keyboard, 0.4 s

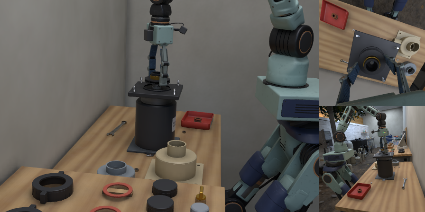R 7 318 1419, -1 100 0, 40 0 -92, 86. Camera 571, 1 28 96, 100 -4 0

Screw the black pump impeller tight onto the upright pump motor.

> e7 z11
